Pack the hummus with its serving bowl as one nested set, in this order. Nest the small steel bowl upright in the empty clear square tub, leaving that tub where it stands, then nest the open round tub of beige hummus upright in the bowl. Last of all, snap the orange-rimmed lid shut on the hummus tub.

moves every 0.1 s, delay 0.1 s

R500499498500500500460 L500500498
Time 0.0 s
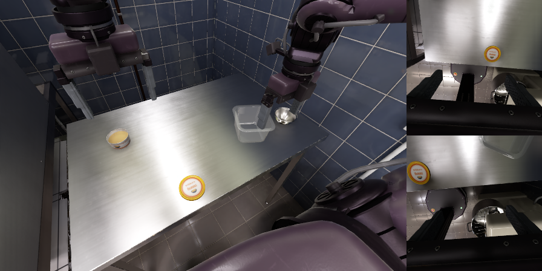C547 R550578338500600500587500550110e597498278 L460553319500600500587500550110e439488243

R504502502501497500460
R510508509502493499460 L499499498
R516513517502489499500
R521517523503486499460
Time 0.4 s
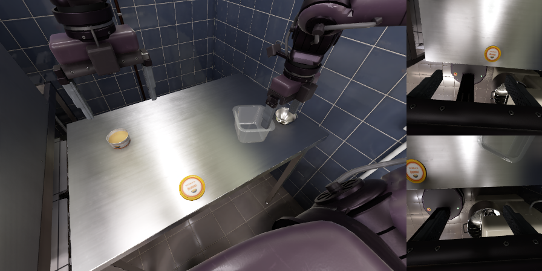C547 R554581343501600502581499558086e597499280 L460553319500600500587500550110e439488243

R525520525504484498460
R525520526504483498467
R525520525504483498500
R525520525505483498500e499504512
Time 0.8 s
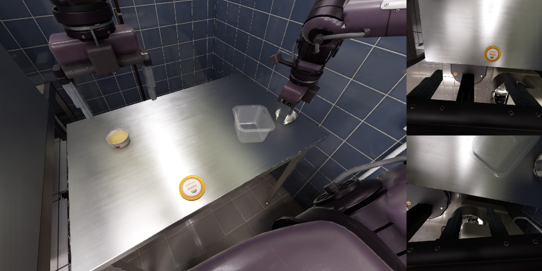C547 R565591355502600507564494576038e597501284 L460553319500600500587500550110e439488243

R525520526505483498500e498504512
R524519526504483498500
R524520526504483499500
R525520526504483499500
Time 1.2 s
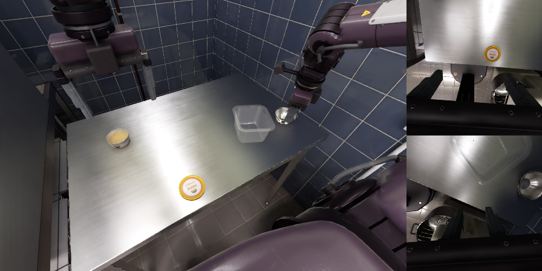C547 R576600367501599513542488590038e597504289 L460552319500600500587500550110e439488243

R525520526504483498500
R525519526505483498500
R524519525505483498500
R524519525504483498500
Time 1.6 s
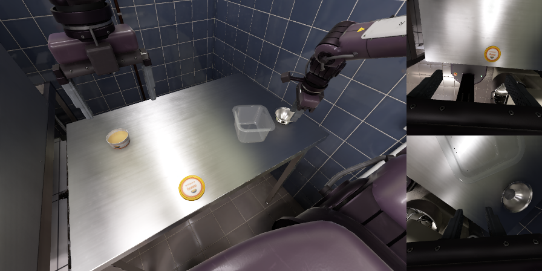C547 R587609379499598518517482597038e597509296 L460552318500600500587500550110e439488243

R524520526504483499500
R524520526505483499500
R523519525505484498500e496518521 L500500498
R522518525504484498500e493519523
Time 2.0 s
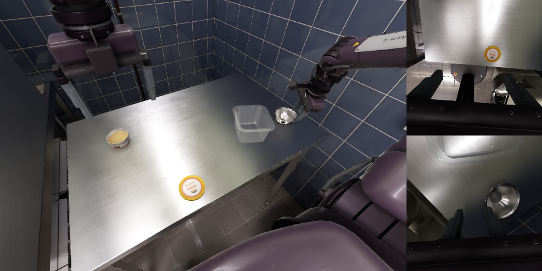C547 R598619391496597523491476597038e596516304 L460552318500600500587500550110e439488242

R519515520503486499500
R514511514503490499500
R507505507502494500500
R502500501501498500500
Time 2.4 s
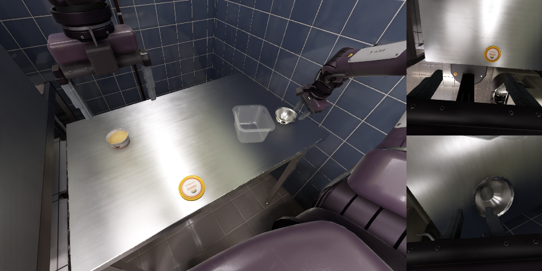C547 R605624398493597525475474593038e595522310 L460553318500600500587500550110e438488242

hold
hold
hold
hold
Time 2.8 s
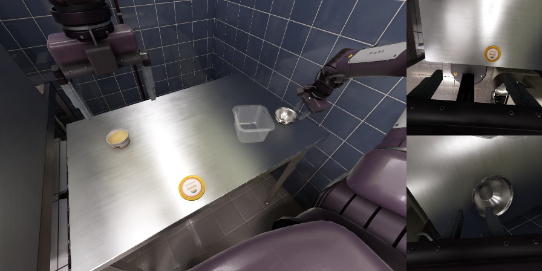C547 R605624398493596526475473593038e595523310 L460552318500600500587500550110e439488242

hold
R499498497
hold
hold
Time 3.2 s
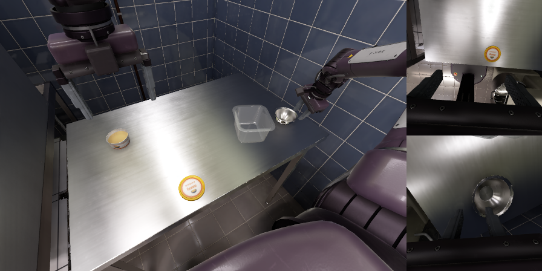C547 R605624398493596526475473593038e595522310 L460553318500600500587500550110e439488242

hold
R499500498
R499511501
R499522503
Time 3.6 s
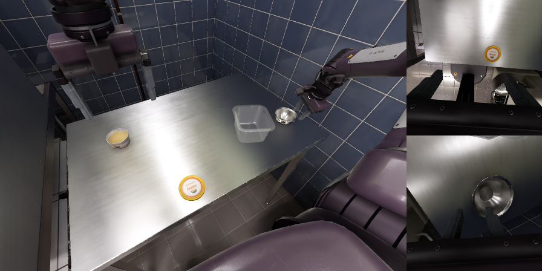C547 R604626399493596526475473593038e595524311 L460552318500600500587500550110e439488243

R500528505
R499528506501500500500
R498525504
R498520503
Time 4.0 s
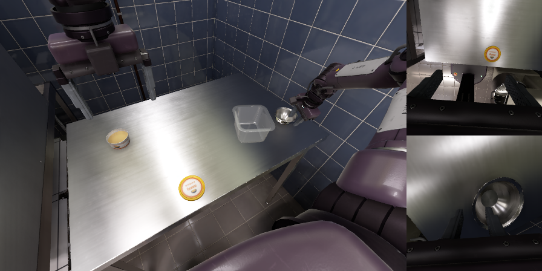C547 R604639402493596526475473593038e593532316 L460553318500600500587500550110e439488242

R498512501
R499506500
hold
hold
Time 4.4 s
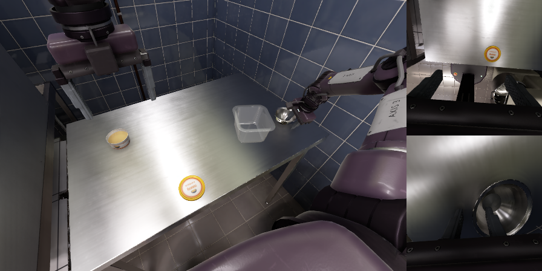C547 R604643403493596526475473593038e592536318 L460552318500600500587500550110e439488242

hold
R500498498500500500462
hold
R499498498
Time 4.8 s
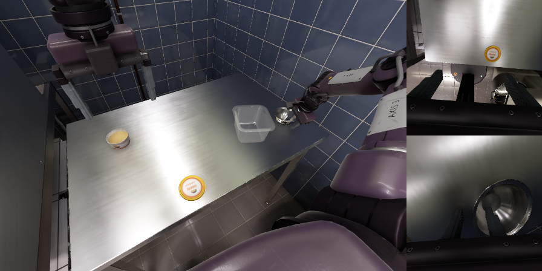C547 R604643403493596526475473593038e592536318 L460552318500600500587500550110e439488242

hold
hold
hold
hold
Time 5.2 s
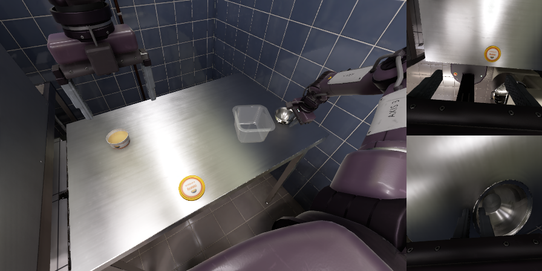C547 R604643403493596526475473593014e592536318 L460553318500600500587500550110e439488242

hold
hold
hold
hold
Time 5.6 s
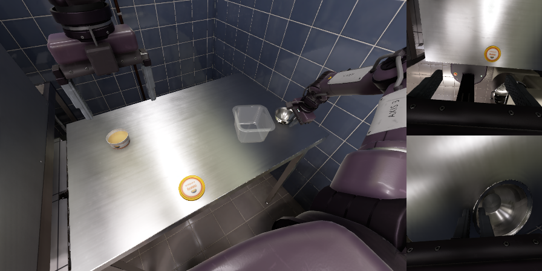C547 R604643403493596526475473593014e592536318 L460553318500600500587500550110e439488242

hold
R500497497
hold
hold
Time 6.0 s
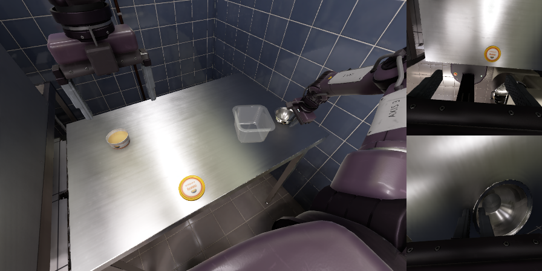C547 R604643403493596526475473593014e592535318 L460553318500600500587500550110e439488242

R499498498
hold
R499496498
R500486498
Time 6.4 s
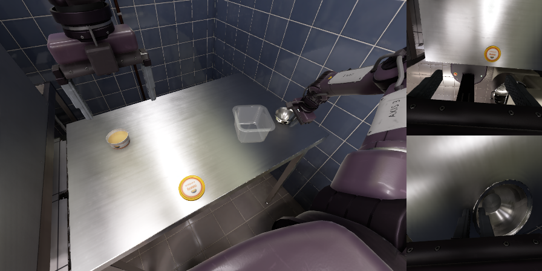C547 R604643403493596526475473593014e592535318 L460553318500600500587500550110e439488242

R500473498
R499461497500499500500
R498453497
R497449497500499500500
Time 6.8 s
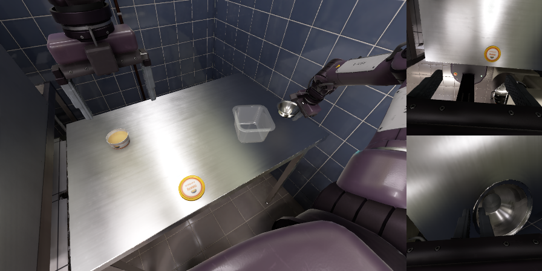C547 R603628403493596526475473593014e593527313 L460552318500600500587500550110e438488242

R496451496499498499500
R485461492498494499500
R471472488498490499500
R461485485498488499500e489480496
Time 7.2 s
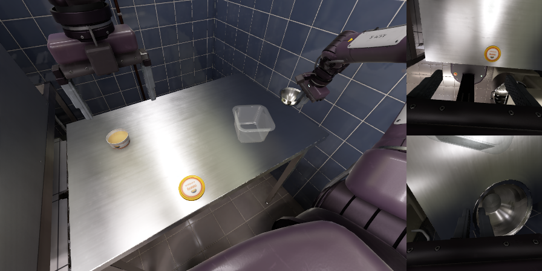C547 R597611400492597524466475591014e591516309 L460553318500600500587500550110e439488242

R455495483498486499500e488484498
R453500482498486499500
R452500482498486499500
R454500482498486499500
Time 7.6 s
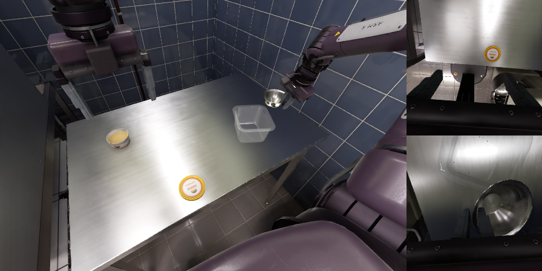C547 R577610393489598519447479582013e587509307 L460553318500600500587500550110e439488242

R457501483498487499500
R466500486498490500500
R477499491499493500500
R489499495499496500500
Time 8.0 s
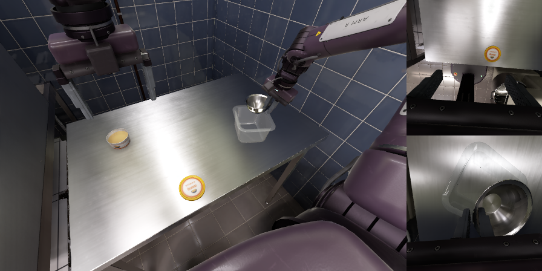C547 R563611388488598514435481574013e584506308 L460553318500600500587500550110e439488242

R497499497
hold
hold
R499511498
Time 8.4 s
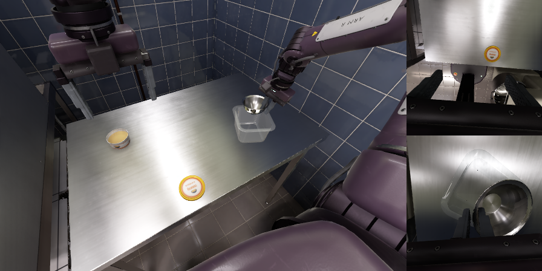C547 R561611387488598513434482573013e582506308 L460552318500600500587500550110e439488242

R499526498501501500500
R499536499
R500539499
R500538499e497520517
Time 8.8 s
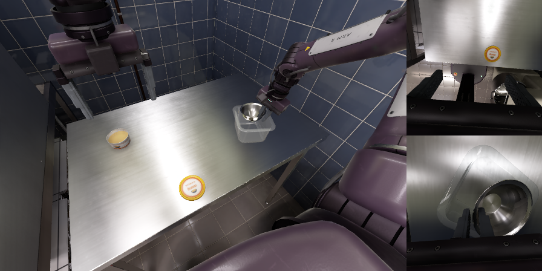C547 R561626387488598514434482573013e583513314 L460553318500600500587500550110e439488242

R500534498e496519515
R499526498e497517512
R500518498e497513509
R499510499
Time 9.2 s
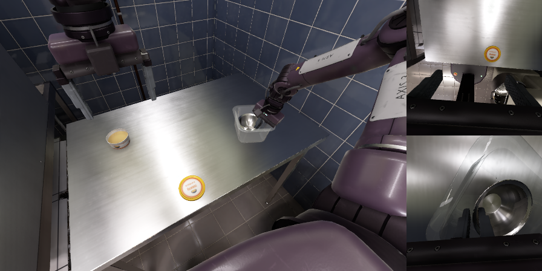C547 R561639387488598514434482573014e582520319 L460553318500600500587500550110e439488242

R500505498
R500501498
R500500498
hold
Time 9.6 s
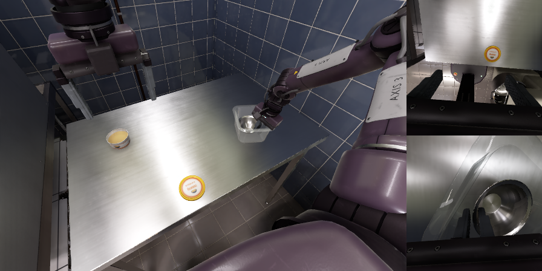C547 R561641387488598514434482573014e582521319 L460552318500600500587500550110e439488242

hold
R499498498500500500510
R499498498500500500508
hold
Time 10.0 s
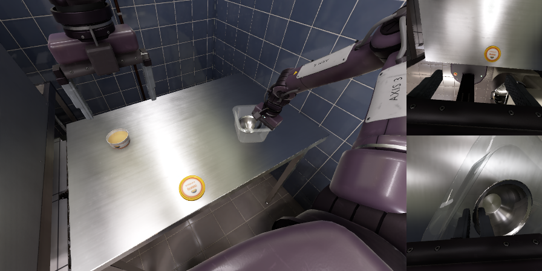C547 R561641387488598514434482573014e582521319 L460553318500600500587500550110e439488242

hold
hold
hold
R500497498
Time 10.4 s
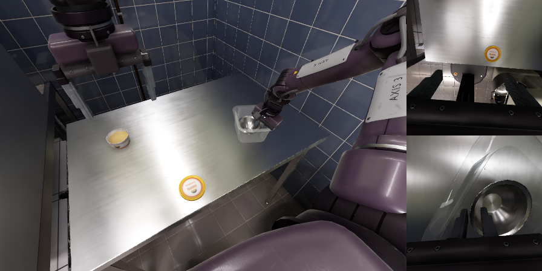C547 R561641387488598514434482573022e582521319 L460553318500600500587500550110e439488242

R501490497
R503481496
R503474496
R502470496
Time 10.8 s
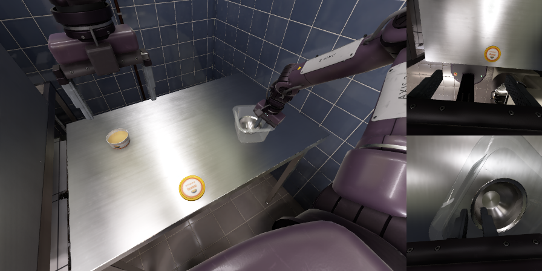C547 R562634387488598514434481573022e583517316 L460553318500600500587500550110e439488242

R501465496
R501462497
R501469497
R501479497
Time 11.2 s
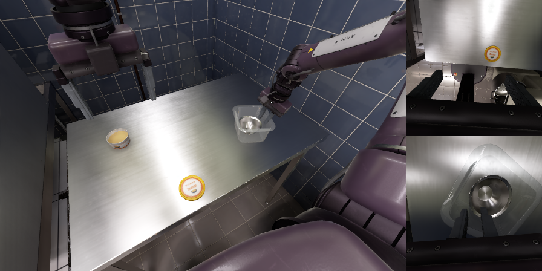C547 R562619386488598514434481573022e584509310 L460553318500600500587500550110e439488243

R500490498
hold
hold
hold
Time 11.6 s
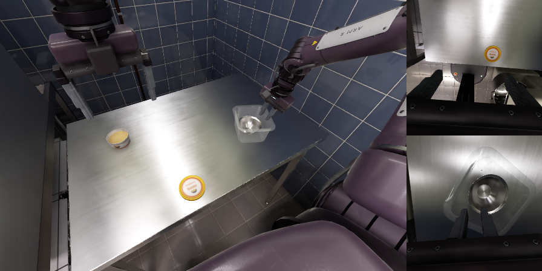C547 R562617386488598514434482573022e584508309 L460553318500600500587500550110e439488242

hold
hold
hold
Re511512501
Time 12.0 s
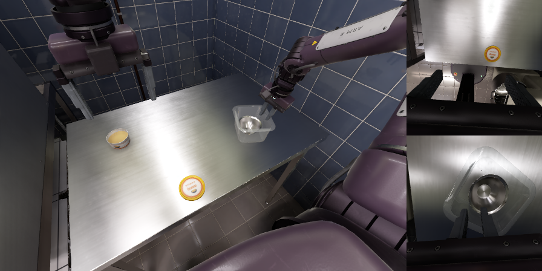C547 R562617386488598514434482573022e584508309 L460553318500600500587500550110e439488243

Re520520501
Re520523501
Re517523502
Re515524502
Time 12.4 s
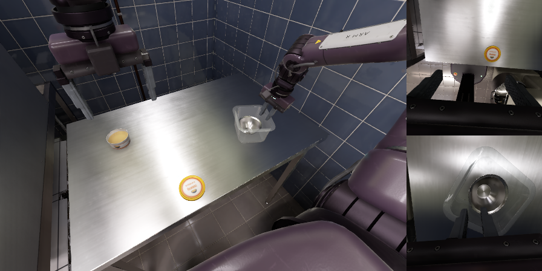C547 R562617386488598514434481573022e593518309 L460553318500600500587500550110e439488242

R498498498500500500540e512522502 L498499497
R496497494499504502540e510516499 L493495495
R492496490499508504540 L489490492
R487495486498512506540 L487488489e502494490
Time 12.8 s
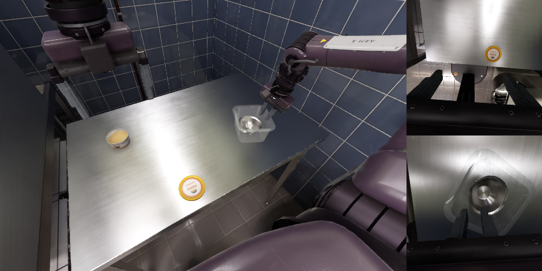C547 R560616384485598514440480577030e599525307 L458550317500600500587500550110e438487240

R486494483497515507540 L486488489e504492487
R485494482497516508540 L486488490e505494489
R485495483497516508540 L486488490e505496492
R485495484497516508537e511515491 L486488491e505497492
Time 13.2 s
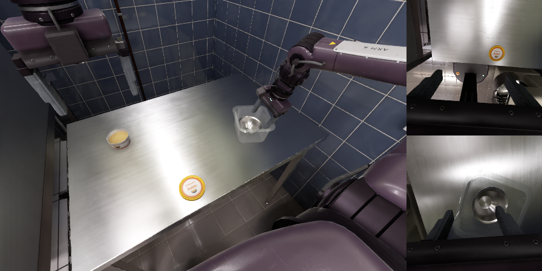C547 R554614378477596514462478590088e606533303 L452545313500600500587500550110e439484235

R485494484497516508500e511515490 L486488491e506497493
R484494483497516508500e510515491 L486488490e506497493
R484495483497516507500 L486488490e507497493
R485495484497516507500 L487490490e507498494
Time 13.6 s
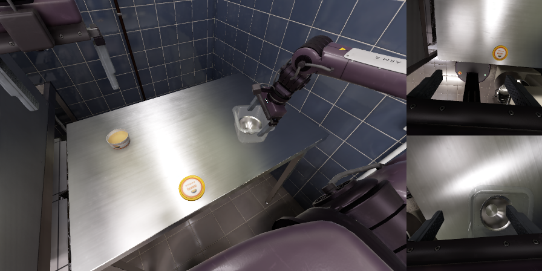C547 R547613371470594516488479597110e610538299 L446540310500600500587500550110e441482230

R485495486497516508500 L488491492e507499496
R484495487497516508500 L493495495e505500499
R483496488497516508500 L498498497e503501502
R483497490497516508500 L500500498500500500500e502502503
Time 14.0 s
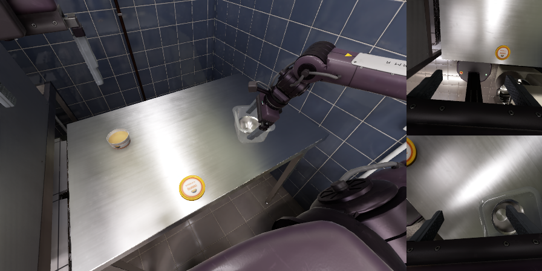C547 R540611366463591520515484598110e612535294 L443538308500600500587500550110e442481228

R483497491498516508500 L500500499
R482497491498516508500
R479497491497515508500
R467498490498510505500
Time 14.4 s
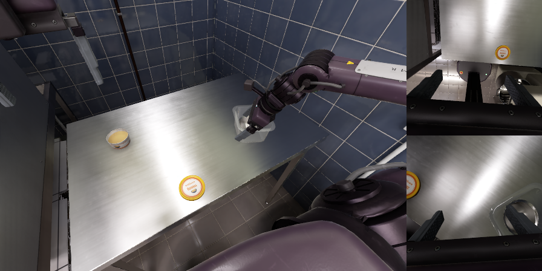C547 R532610363458587526540492591110e613534292 L443538308500600500587500550110e442481229

R454500490499505503500
R451504495
R452505500500502501500e471572541
R450506502500502501500e461556539
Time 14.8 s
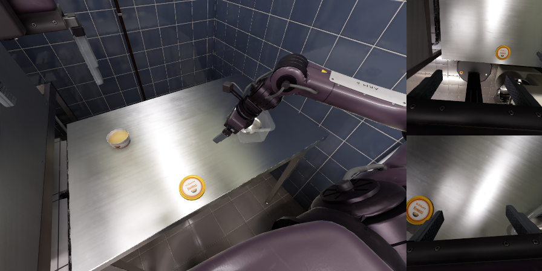C547 R512611361457586528546494589110e606560307 L443538309500600500587500550110e443481229

R447505503500502501500e455537538
R446507503500502501500e455521534
R446507505500502501500e455507531
R447507506500502501500e456503527
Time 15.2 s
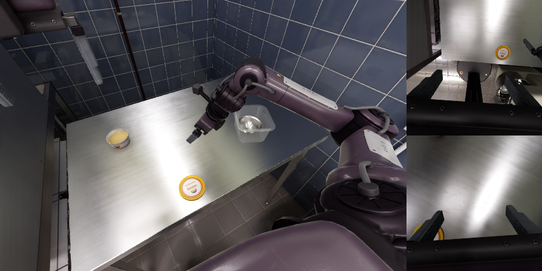C547 R488615363457586528548495587110e586570322 L443537308500600500587500550110e443481228

R448507506500503501500e456507522
R449508505500503501500
R448508505500502501500
R448507506500502502500
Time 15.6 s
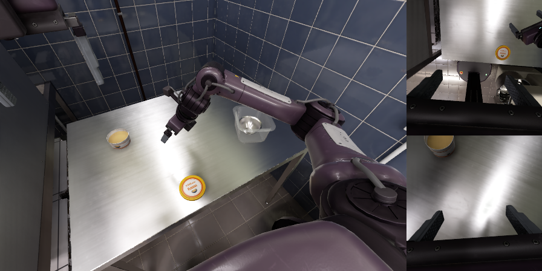C547 R465619366457585530552496586110e565574330 L443538308500600500587500550110e443481228

R448507506500503502500
R448508505500503502500
R448508505500502502500
R448508506500502501500
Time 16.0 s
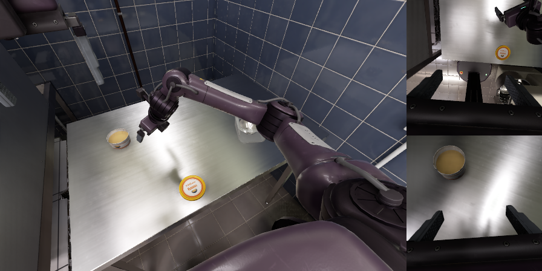C547 R442622369456584531555498584110e544575332 L444538308500600500587500550110e443481228

R448507507500503502500
R449508506499503502500
R451508505499502502500
R460506504500502502500
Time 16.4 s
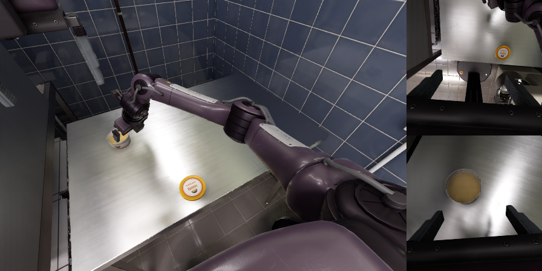C547 R419626372456584531557499582110e522573328 L444538308500600500587500550110e444481228

R472504503
R486502502
R497501500
hold
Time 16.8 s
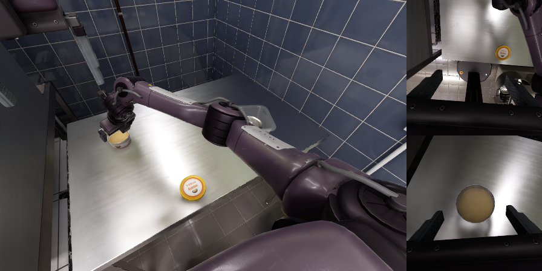C547 R411627374456584532558500581110e513571325 L444538308500600500587500550110e444481228

hold
hold
hold
hold
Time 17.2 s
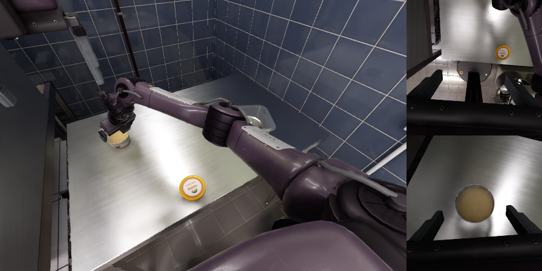C547 R411627374456584532559500581110e513571325 L444538308500600500587500550110e443481228

R501500499 L500500497
hold
R501500499
hold
